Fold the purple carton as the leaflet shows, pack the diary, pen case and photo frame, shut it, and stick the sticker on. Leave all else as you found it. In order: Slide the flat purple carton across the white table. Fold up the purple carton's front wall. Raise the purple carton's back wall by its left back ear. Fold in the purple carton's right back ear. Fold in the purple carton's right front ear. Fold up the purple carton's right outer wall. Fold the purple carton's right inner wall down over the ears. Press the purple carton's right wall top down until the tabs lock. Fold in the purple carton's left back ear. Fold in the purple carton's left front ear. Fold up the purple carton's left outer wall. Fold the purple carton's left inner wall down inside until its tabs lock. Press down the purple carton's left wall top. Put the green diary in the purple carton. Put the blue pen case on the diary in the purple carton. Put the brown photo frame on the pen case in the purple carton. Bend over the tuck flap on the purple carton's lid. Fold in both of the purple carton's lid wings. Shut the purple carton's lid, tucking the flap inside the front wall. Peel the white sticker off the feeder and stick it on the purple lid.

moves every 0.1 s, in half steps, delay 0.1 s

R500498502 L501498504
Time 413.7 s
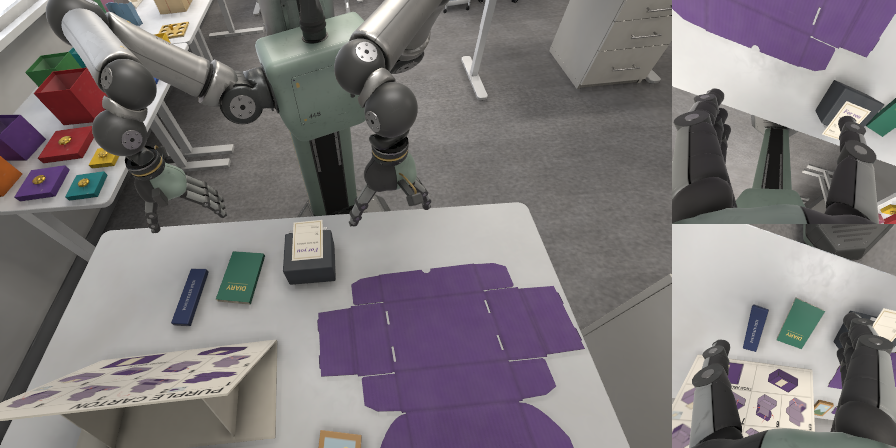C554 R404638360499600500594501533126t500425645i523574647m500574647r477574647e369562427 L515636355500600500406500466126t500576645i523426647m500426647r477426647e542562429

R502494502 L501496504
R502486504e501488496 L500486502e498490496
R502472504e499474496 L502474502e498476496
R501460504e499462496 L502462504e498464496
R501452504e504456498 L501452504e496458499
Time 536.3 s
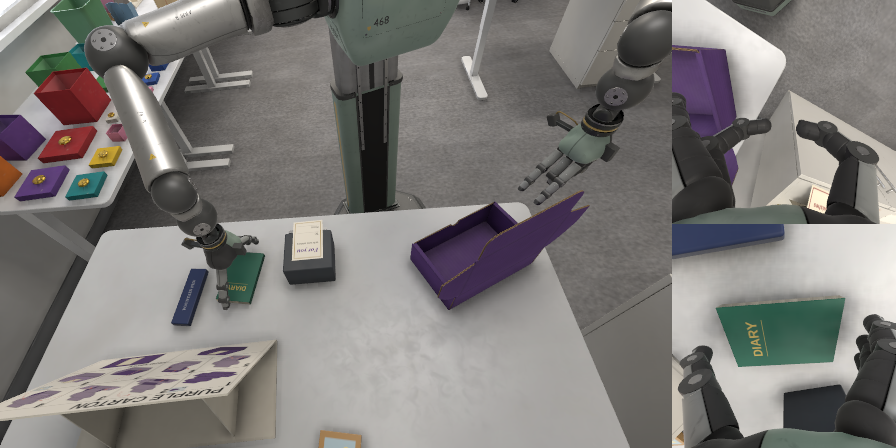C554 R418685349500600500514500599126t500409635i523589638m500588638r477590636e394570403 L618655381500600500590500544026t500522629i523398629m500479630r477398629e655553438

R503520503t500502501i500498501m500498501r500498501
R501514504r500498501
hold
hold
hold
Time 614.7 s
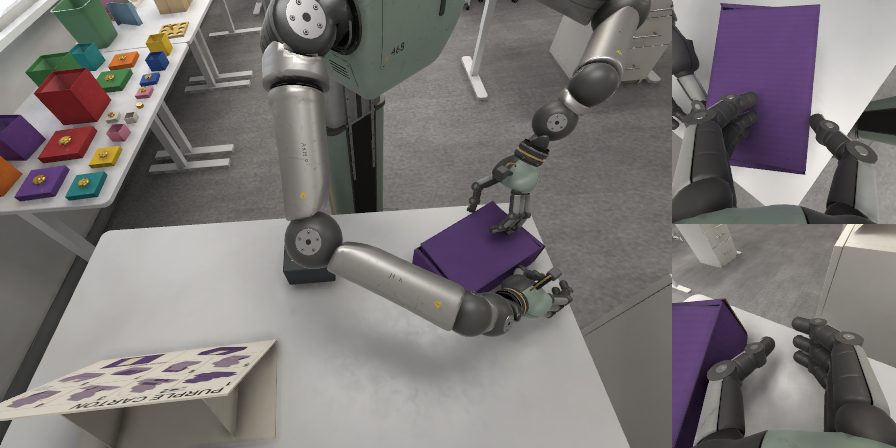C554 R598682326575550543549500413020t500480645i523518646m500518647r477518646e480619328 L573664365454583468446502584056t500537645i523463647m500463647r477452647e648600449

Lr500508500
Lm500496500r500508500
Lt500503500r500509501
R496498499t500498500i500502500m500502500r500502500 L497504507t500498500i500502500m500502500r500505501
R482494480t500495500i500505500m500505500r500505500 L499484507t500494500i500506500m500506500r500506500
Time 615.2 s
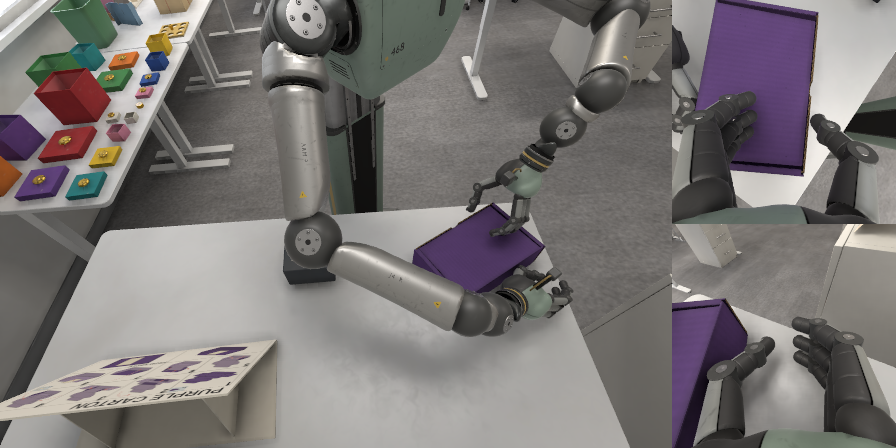C554 R598682326575550543549500413020t500480645i523518646m500518647r477518646e480619328 L573665365451582470445498584063t500541645i523460647m500460647r477456646e648600449

R463488463500498500500 L501464506506502499500t500490500i500509500m500510500r500509500
R442480450 L500460482509506492500t500488500i500511500m500511500r500510500
R429474448 L492474460517512483500t500488500i500512500m500512500r500511500
R419470444 L487484446520514475500t500488500i500512500m500512500r500511500e458444371
R415466443 L487486443521516474500t500488500i500512500m500512500r500512500e445430368
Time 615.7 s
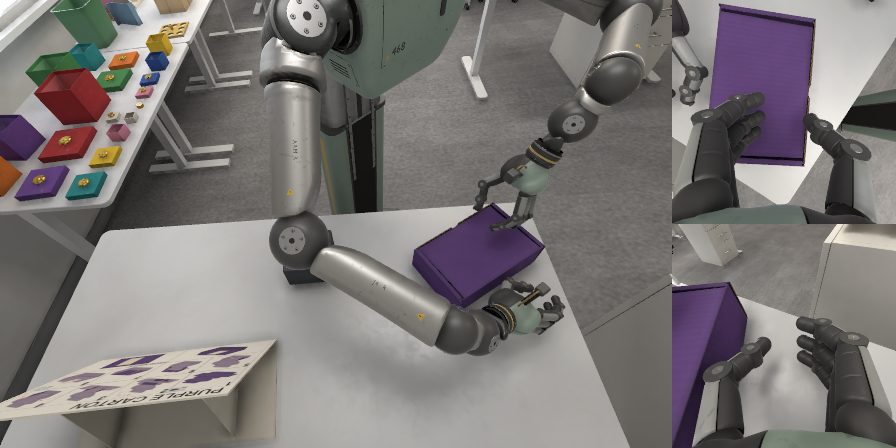C554 R587678317575550543550500413030t500476645i523523646m500523647r477523647e473615325 L573659361455586478449495586040t500530645i523472647m500472647r477467647e646594438

R413464445500498500500 L491484444523516472500t500495500i500505500m500505500r500512500e431418372
R415464452498498499500 L492484447521516471500t500495500i500505500m500505500r500510500e416410378
R417466472493502497500 L490486448520514472500t500497500r500505500e404416393
R419468496485506493500 L492486447520514472500i500501500m500501500r500501500e383424402
R418472521478508490500 L492486447520516472500t500492498i500504499m500504499r500503499e365430406
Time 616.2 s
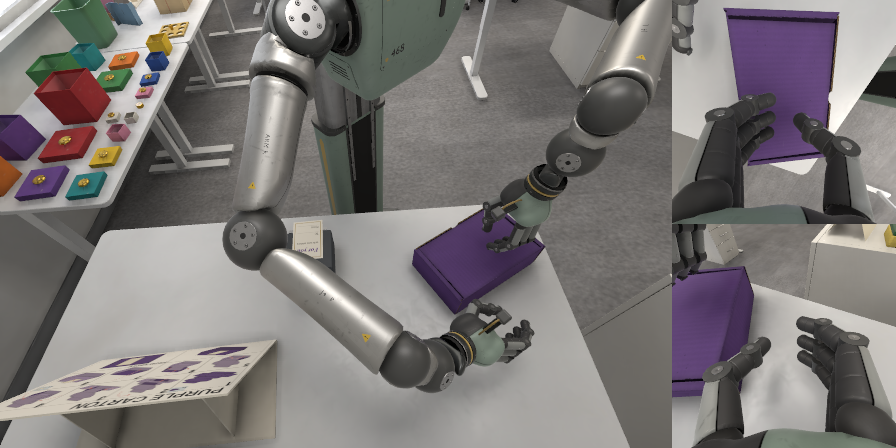C554 R562669303576551540549496413030t500475645i523523646m500523647r477523647e450604324 L571656345479598505461487591018t500519645i523483647m500483647r477482647e620569400

R422474539472512487500 L491486451517514475500t500498500i500501500m500501500r500501500e359446424
R424472549467514486500 L496488471510508485500t500500501r500502500
R427474549467512486500 L501494493502502494500t500502500m500499500
R428474550468512489500 Lt500502500
R432474548468512489500 Lt500501500
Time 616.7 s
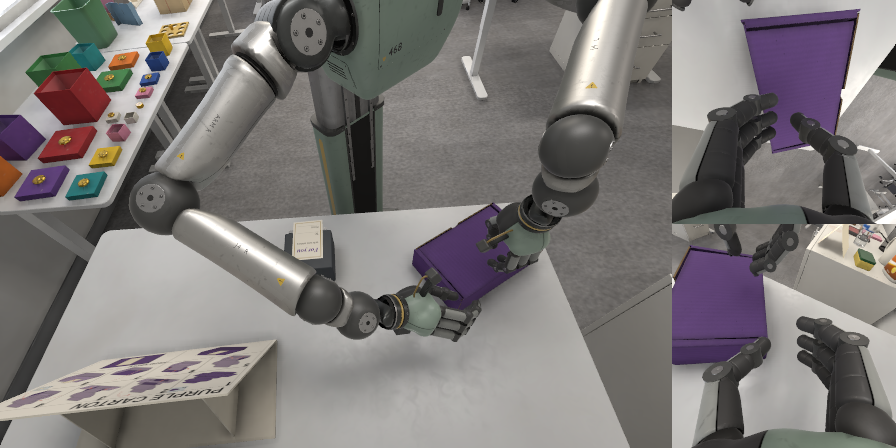C554 R542663312584551520539469413030t500475645i523523646m500523647r477523647e424591335 L569653336494598517466482592014t500517645i523484647m500485647r477484646e600562390

R428476547468512489500
R424478546468514489500
R424478546468514489500e490420510
R428480547466514491500
R443486554464514491500
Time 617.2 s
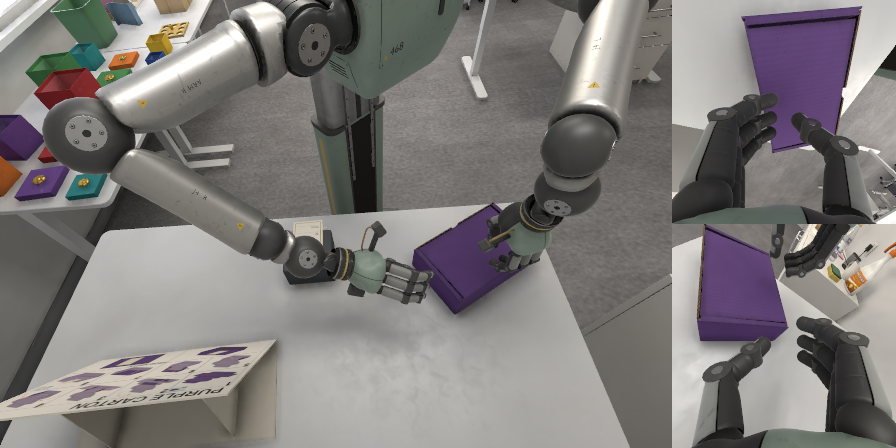C554 R521655325589545493525438426030t500475645i523523646m500523647r477523647e414560340 L569653336494598516466482592016t500518645i523484647m500484646r477484646e600561390

R460498568464514494500
R477504579463514495500
R489510586464514497500
R495514589464514497500
R497516593464514497500
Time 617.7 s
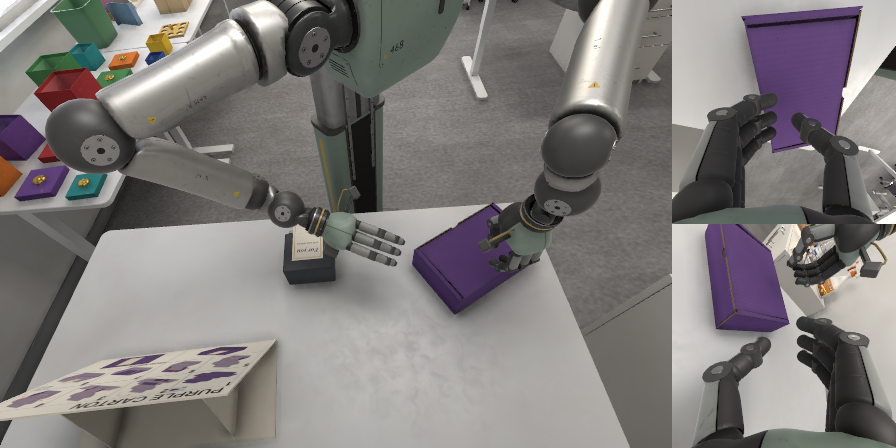C554 R514655342589536472516418446030t500475645i523523646m500523647r477523647e412569341 L569653336494598516466483592016t500518645i523484647m500484646r477484646e600561390

R498514591464512499500
R499514587466512501500
R500508554479508501500
hold
hold
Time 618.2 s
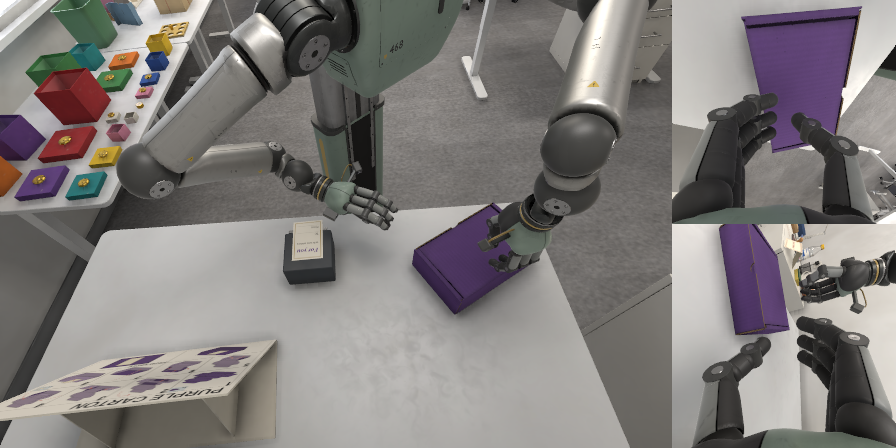C554 R513658363586524454510405471030t500475645i523523646m500523647r477523647e410598356 L569653337494598516466483592016t500518645i523484647m500484646r477484646e600561390

hold
R500498503
hold
R501498506 L499496507
R503498505 L499496507
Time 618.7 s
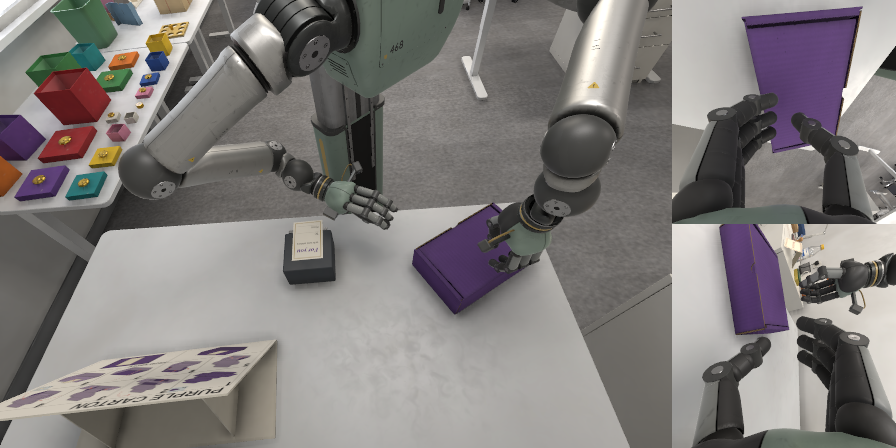C554 R513658363586524455510405471030t500475645i523523646m500523647r477523647e410598356 L569653336494598516466483592016t500518645i523484647m500484646r477484646e601561390

hold
hold
hold
L502498504
L506498505 B499499498
L513498503500498500500 B497499496
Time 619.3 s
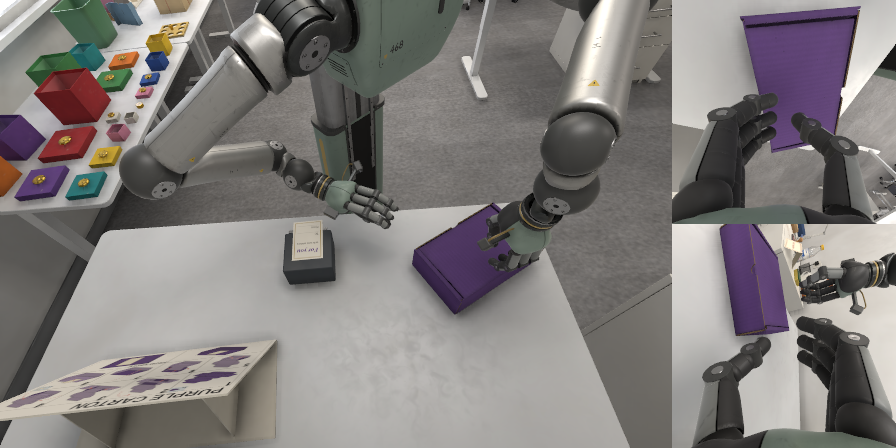C554 R514658363586524455510405470030t500475645i523523646m500523647r477523647e410598356 L569653337494598516466483592016t500518645i523484647m500484646r477484646e601561390

L519498502 B495498494
L525498504500496500500 B494498492
L529498505500496500500 B492497490
L535498504500496500500 B491497488
L540498503498494499500 B490496486
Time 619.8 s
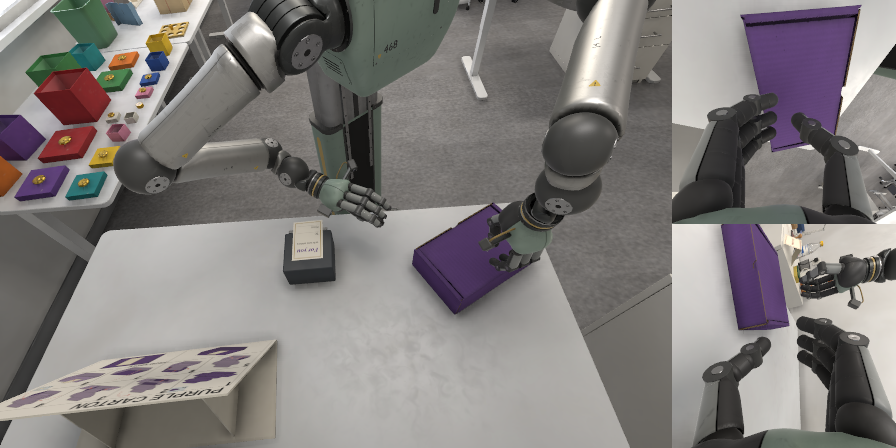C554 R508658365585524452510405470030t500475645i523523646m500523647r477523647e403598362 L570653337494598517466482592016t500518645i523484647m500484646r477484646e599561391

L545498504498494499500 B489496485
R500498503 L549498504500494500500 B487496484
L554498504500492500500 B486495482
L555498505500492500500 B486495481
L557498505500492500500 B485495480
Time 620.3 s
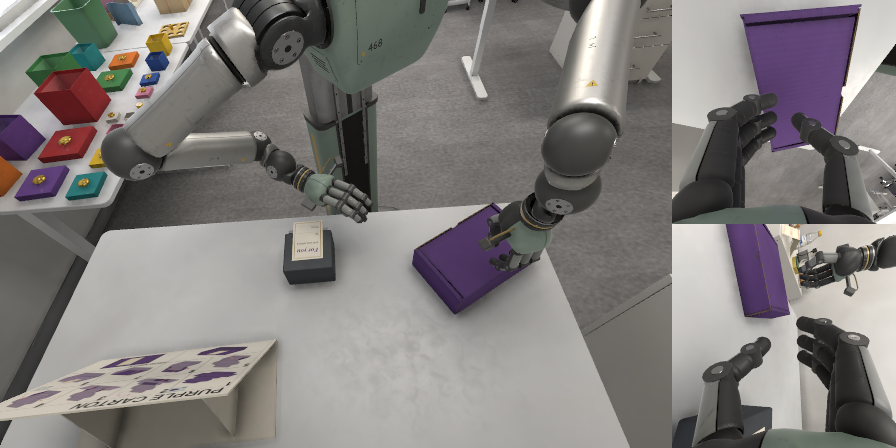C554 R497658370581524447508405470030t500475645i523523646m500523647r477523647e391598373 L570653337494598516466483592016t500518645i523484647m500484646r477484646e597561392

L560500504500492500500 B485495480
L561498505500492500500 B485494480
L561498505500492500500 B484494479
L561498504500492500500 B484495479
L557498505500492500500 B485495480
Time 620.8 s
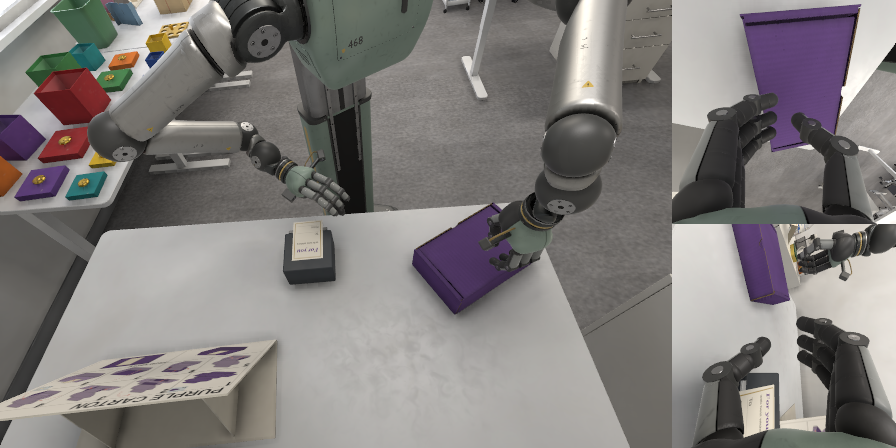C554 R485658375578524442506405469030t500475645i523523646m500523647r477523647e381598384 L570653337494598516466482592016t500518645i523484647m500484646r477484646e593561393

L559498505498492499500e519494511 B486495480
L557500503500492500500 B486495481
L553498502500492500500 B486495482
L547498504500494500500 B487496484
L544498506500494500500 B489496485
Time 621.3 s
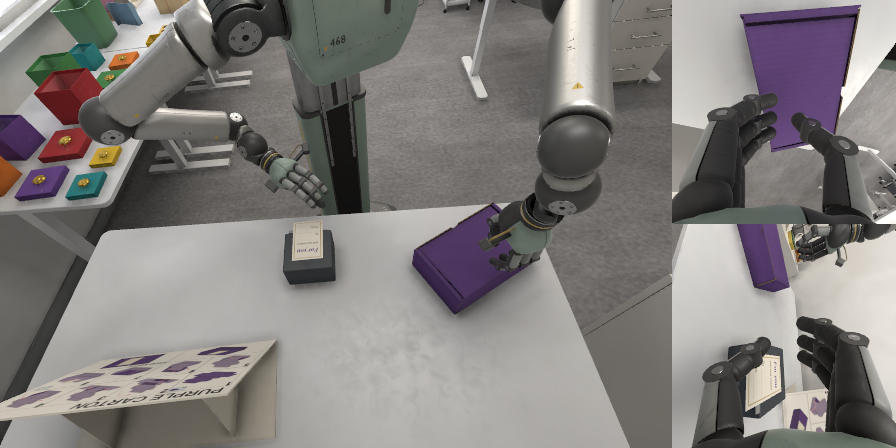C554 R473658382573524436503405469030t500475645i523523646m500523647r477523647e370599398 L570653337494598516466482592016t500518645i523484647m500484646r477484646e588561394

L542498504500494500500 B490496486
L536500503 B491497488
L528500501498496499500 B493498491
L523498503 B495498493
L518498503500498500500 B496498494
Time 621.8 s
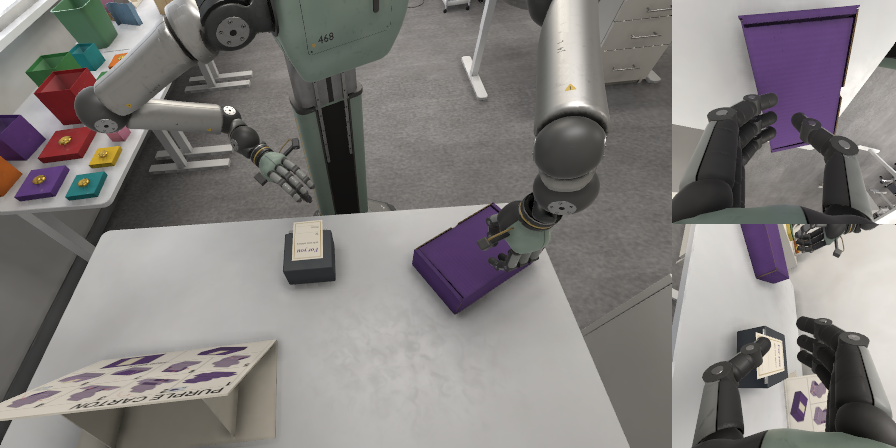C554 R465658387570524433502405469030t500475645i523523646m500523647r477523647e363599408 L569653337494598516466483592016t500518645i523484647m500484646r477484646e584561395

L510498502 B497499496
hold
hold
hold
R503520493t500502500i500499500m500498500r500498500 L503500497
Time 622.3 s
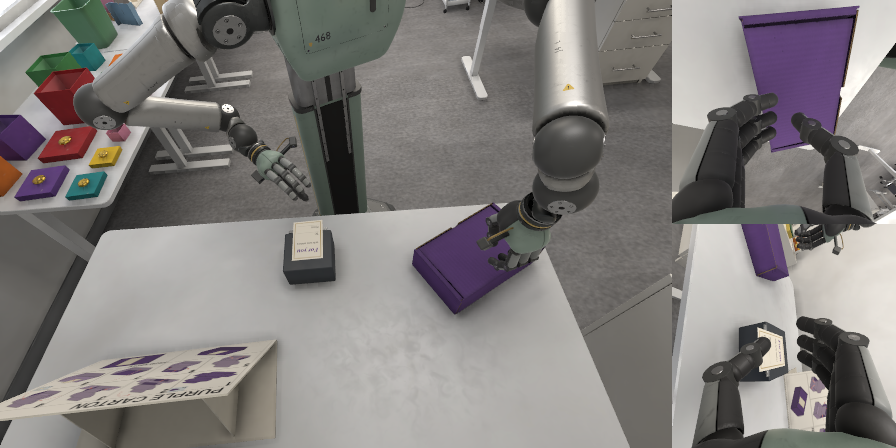C554 R463658388569524432501405469030t500475645i523523646m500523647r477523647e361599411 L569653337494598516466482592016t500518645i523484647m500484646r477484646e583561395

R502540484500498500500m500499500r500499500 L504502491
R501548481t500505499i500498500m500497500r500498500 L503502488e468502489
R501550481500498500500t500502500i500498500r500498500 L505502487e469500487
R504540480498498499500t500502500 L505502487e466506488
R503528482t500500501 L506502490500502500500e464506487
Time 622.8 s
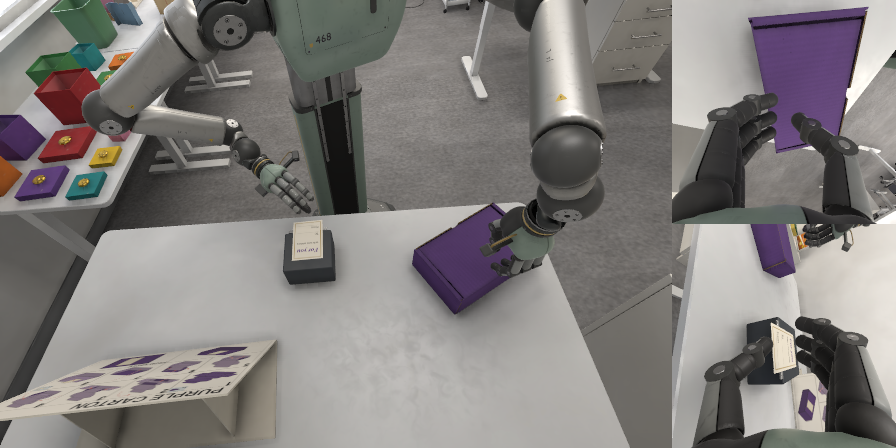C554 R463669383570523433501405469025t500478644i523521646m500520647r477521646e364604411 L570654333494598516466482592016t500518645i523484647m500484646r477484646e576562393

R503514482 L504500495
R501504481
R501500481
R502500484
R502500490
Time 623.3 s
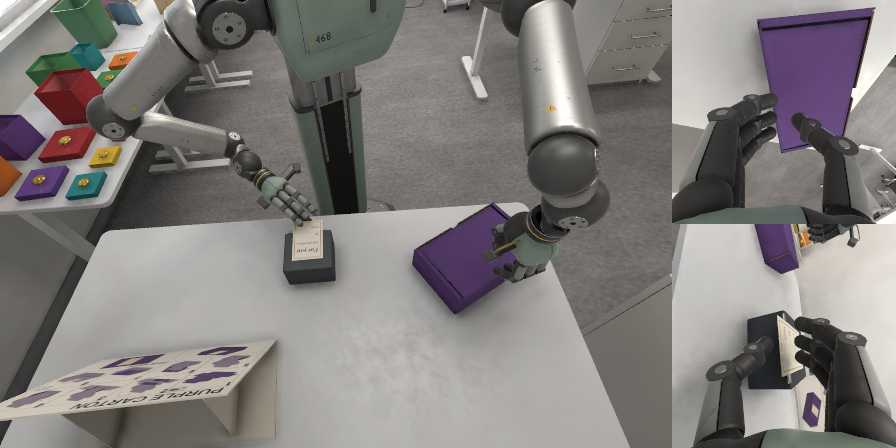C554 R464672377570523433501405469024t500478645i523520646m500520647r477520646e364605409 L571654332494598517467482593016t500518645i523484647m500484646r477484646e573562392

hold
R501498503500498500500
R501498503
hold
hold
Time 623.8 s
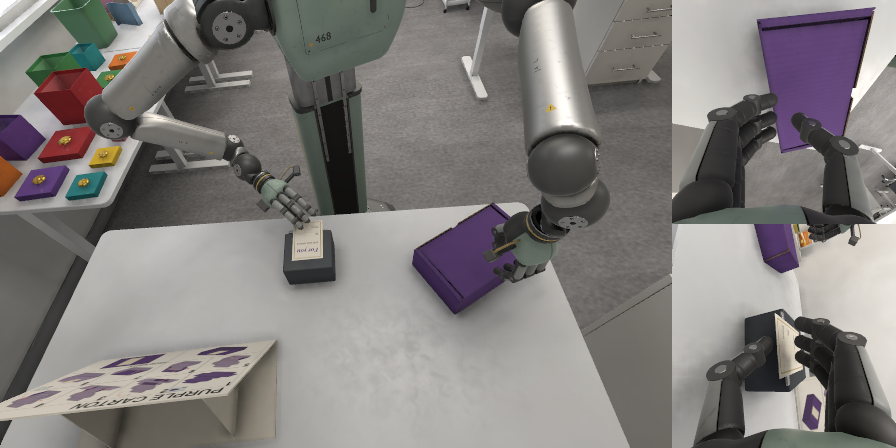C554 R464672376571523433502405469024t500478645i523520646m500520647r477520646e364604408 L571654332494598517467482593016t500518645i523484647m500484646r477484646e573562392

hold
hold
R499500502
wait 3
Rt500505500i500497500m500496500r500497500
Rt500506499i500495500m500495500r500495500
Rt500506500m500495500
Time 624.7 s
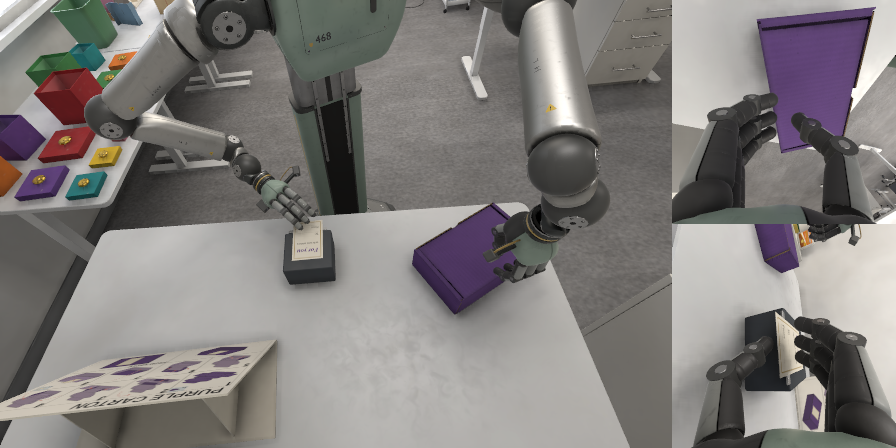C554 R463673376571523433502405469023t500479645i523520646m500519647r477520646e364604408 L571654332494598517467482593016t500518645i523484647m500484646r477484646e573562392

Rt500506500i500495500m500495500r500495500
Rt500505500i500495500m500495500r500495500
Rt500506500i500495500m500495500r500495500
Rt500506500i500495500m500495500r500495500
Rt500506500i500495500m500494500r500495500
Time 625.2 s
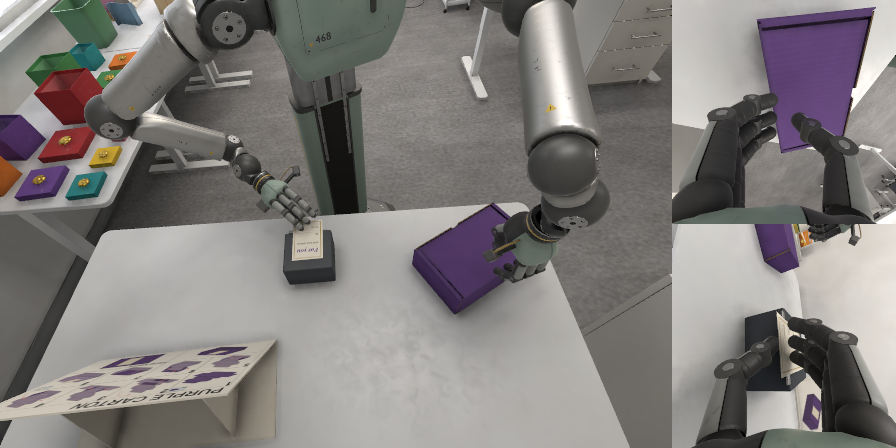C554 R463673376571523433502405469006t500488645i523512647m500511647r477512647e364604408 L571654332494598517467482593016t500518645i523484647m500484646r477484646e573562392

Rt500506500i500495500m500494500r500495500
Rt500501500i500495500r500500499
Rt500502499i500499500m500499499r500498499
Rt500505497i500500499m500497498r500496498
Rt500509496i500499499m500496498r500494498
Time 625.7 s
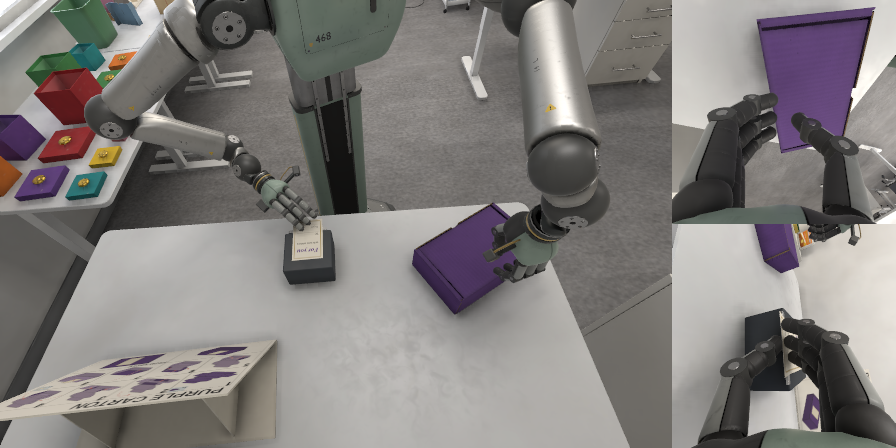C554 R463673376571523433502405469000t500491646i523506647m500507647r477511647e364604408 L571654332494598517467482593016t500518645i523484647m500484646r477484646e573562392

Rt500509496i500498499m500494498r500493498
R500492504i500498499
R501482507
R499468513497500501500m500493497
R499452519494500500500i500499500m500492497r500496499 L502498505
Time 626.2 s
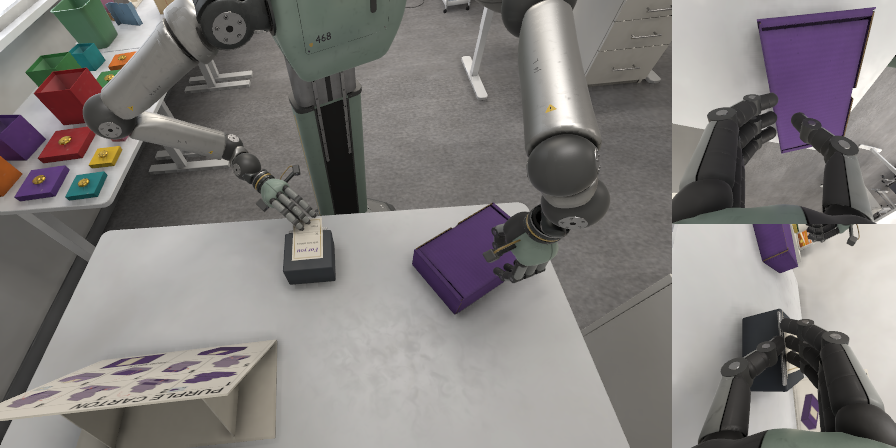C554 R464670376571523433502405470000t500494644i523505645m500508647r477507646e363602408 L571655332494598517467482593016t500518645i523484647m500484646r477484646e573562392

R499438519486500498500r500499500 L502498505
R499428519478500500500t500507497m500491496
R515436511478498500500
R546456497484494498500
R573476485490490498500
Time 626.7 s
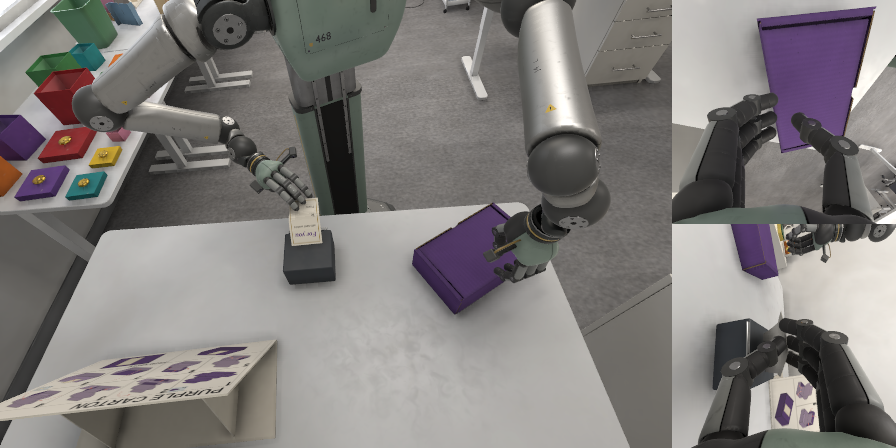C554 R464655380571514431502402482000t500494644i523504645m500508647r477506646e362598408 L571654332494598517467482593016t500518645i523484647m500484646r477484646e573562392

R589490478496488498500
R597496475498486499500
R598498473500484500500
R596498472500484500500e539542468
R598498473500484500500
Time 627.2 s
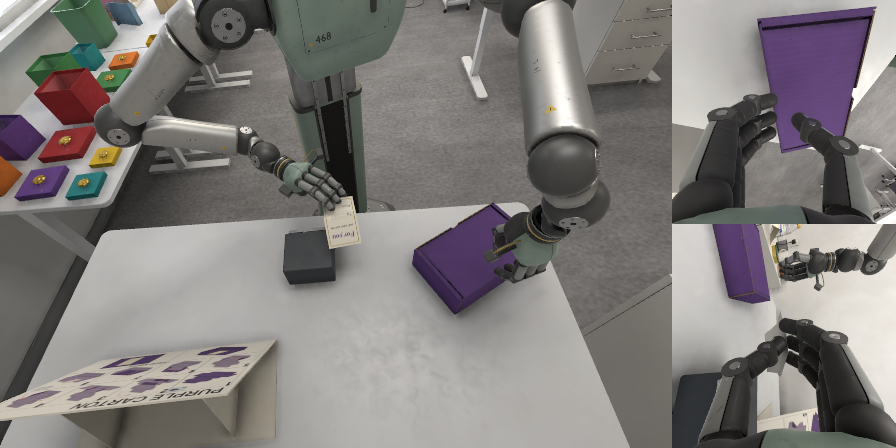C554 R490653373579510440502401487000t500494644i523504645m500508647r477506646e370612404 L571654332494598517467482593016t500518645i523484647m500484646r477484646e573562392

R599498474500484500500
R598498473501484503500
R598498473501484503500
R597498475500484500500
R598498473500484500500
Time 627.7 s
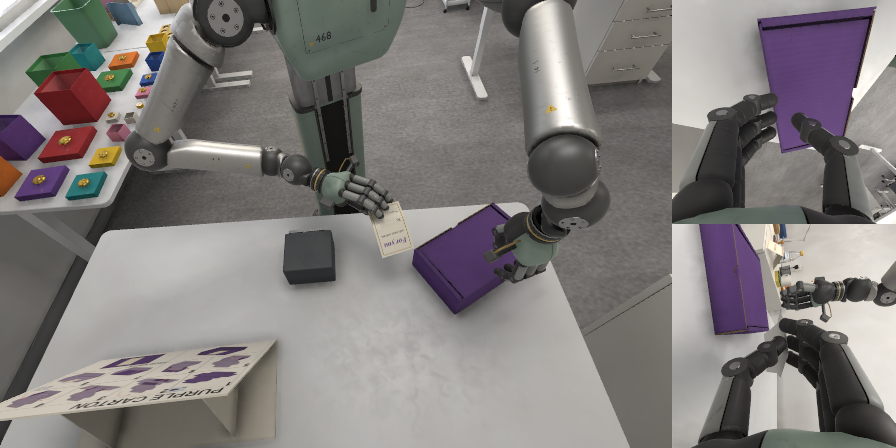C554 R514653365586510450504401487000t500494644i523504645m500508647r477506646e382622398 L571654332494598517467482593016t500518645i523484647m500484646r477484646e573562392

R598498473501484503500
R598498473501486503500
R598498473500486500500e576522451
R597500475500484500500
R597500475500484500500t500506497m500490495r500501500
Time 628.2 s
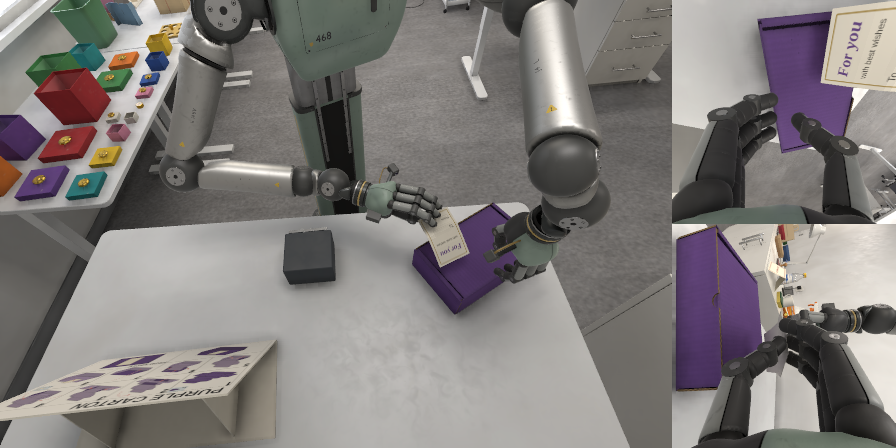C554 R543653357593510463506401488000t500494644i523504645m500508647r477506646e405632384 L571655332494598517467482593016t500518645i523484647m500484646r477484646e573562392

R573498480499488502500
R535498493
R506498502r500497499
hold
hold
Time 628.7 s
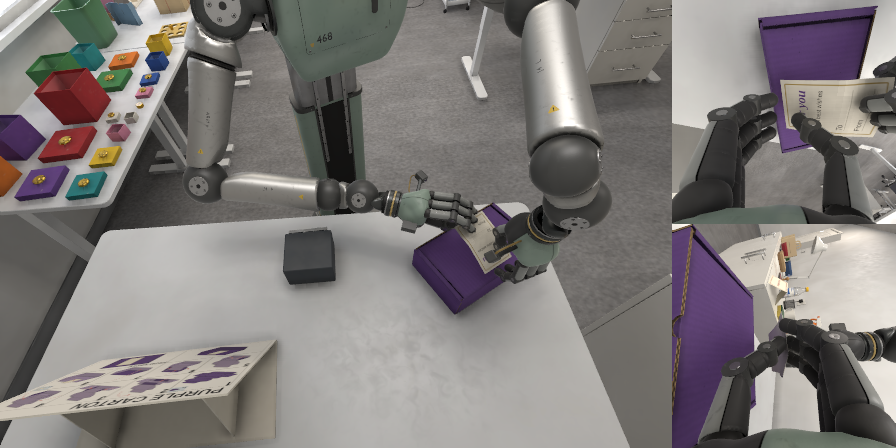C554 R556653353595510470507401489000t500494644i523504645m500508647r477506646e413633380 L571655331494598517467482593016t500518645i523484647m500484646r477484646e573562392

hold
R500500500
R500500500
hold
hold
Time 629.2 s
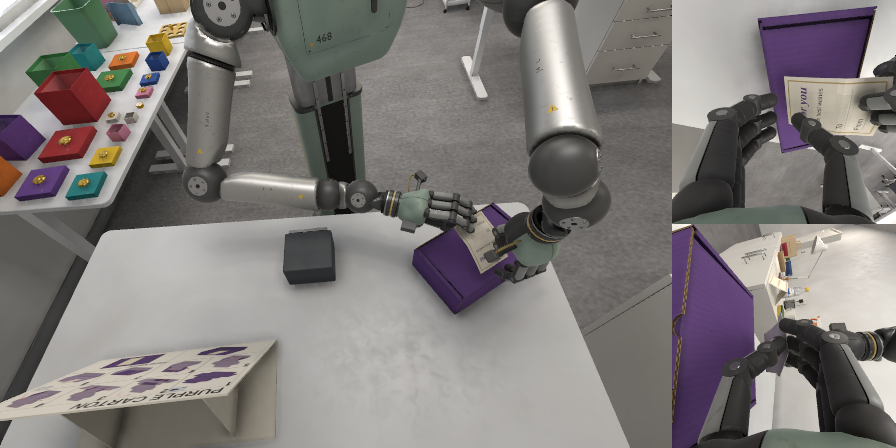C554 R556653353595511470507401489000t500494644i523504645m500508647r477505646e413633380 L571655332494598517467482593016t500518645i523484647m500484646r477484646e573562392

R500514500502500501500 L495514511
R501530498504500502500 L491528518e516506502
R498536504507500503500 L494522515e513502501
R495532511512500507500 L500504506
R492530514521500513500e498488495 L498498504
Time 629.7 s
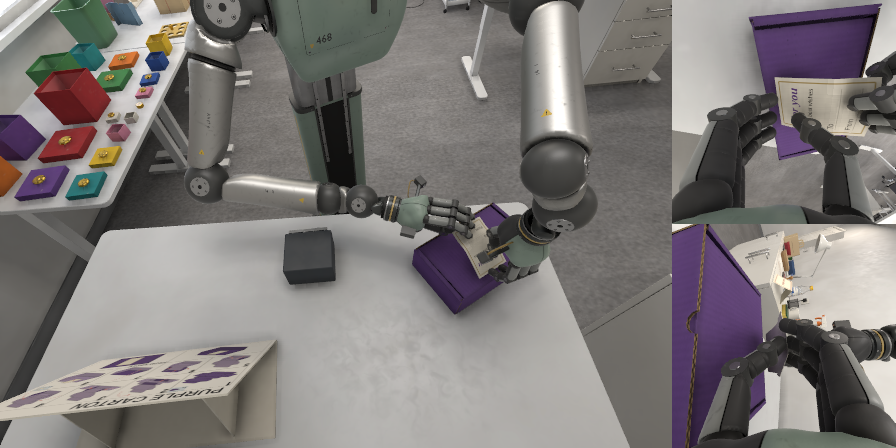C554 R555659353595513470509401485000t500494644i523504645m500508647r477505646e414634381 L570659333494598517467482593016t500518645i523484647m500484646r477484646e576562393

R495526513526498515500
R497516507517498511500
R498506504507500505500
L500498504
hold
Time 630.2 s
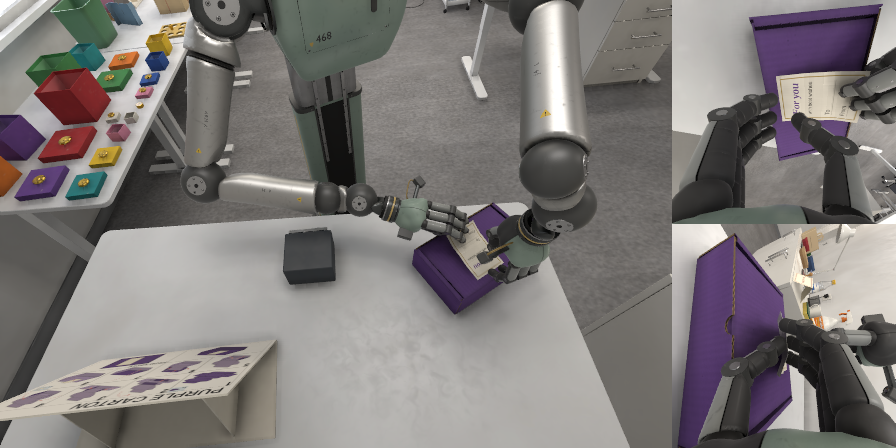C554 R554665355593526473517406470000t500494644i523504645m500508647r477505646e413632380 L570659333494598517467482593016t500518645i523484647m500484646r477484646e576562393

hold
Rt500505498m500489495
hold
L498500504
hold
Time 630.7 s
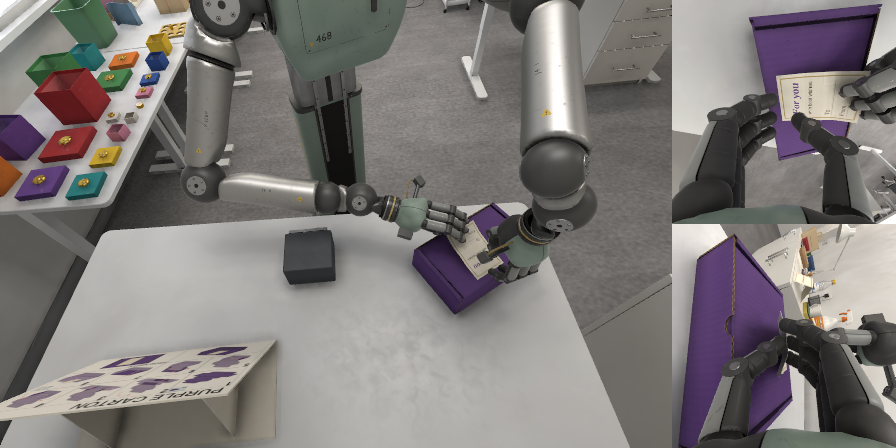C554 R554665355593526473517406470000t500494644i523504645m500508647r477505646e413632380 L570659333494598517467482593016t500518645i523484647m500484646r477484646e576562393

hold
hold
L493510517
L486524529
L482528534
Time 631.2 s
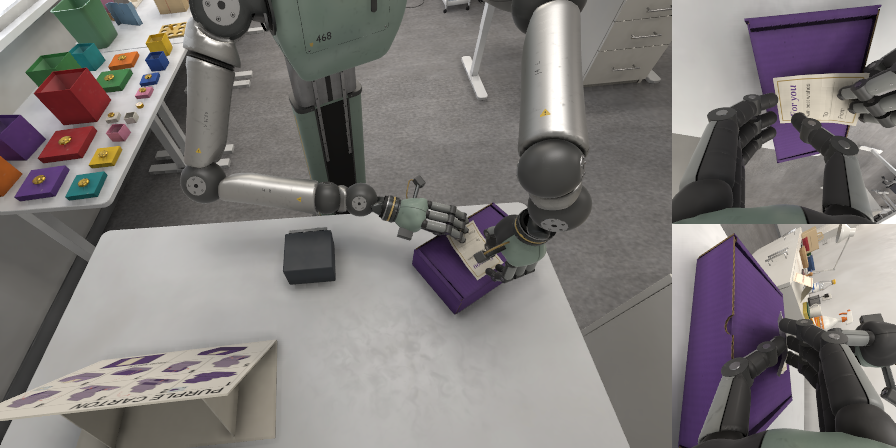C554 R554665355593526473517406470000t500494644i523504645m500507647r477505646e413632380 L568661335494598517467482593016t500518645i523484647m500484646r477484646e577562393

L483526532
L489522521
L496520509
L499518502
L499516502
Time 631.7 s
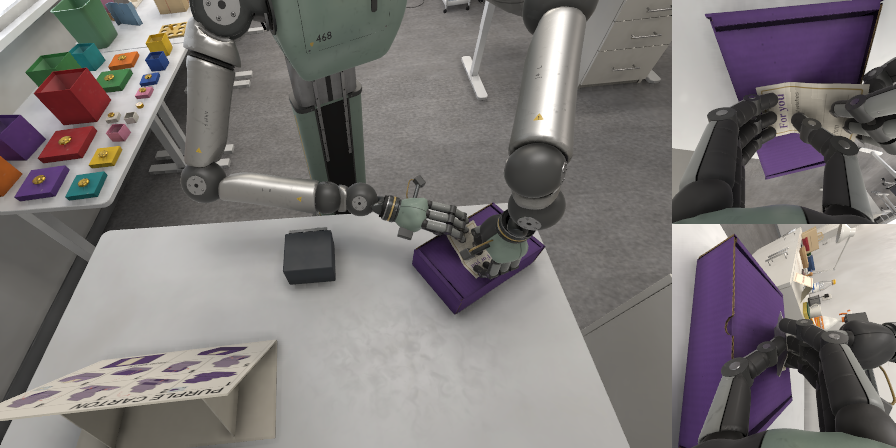C554 R554665355593526473518406470000t500494644i523504645m500508647r477505646e413632380 L566667340494598517467482593015t500518645i523484646m500484646r477485646e583565395

L500512504
L500510506500500500500m500498501r500498501
Li500497501r500497501
Li500496502m500497502r500496502
Lm500496502
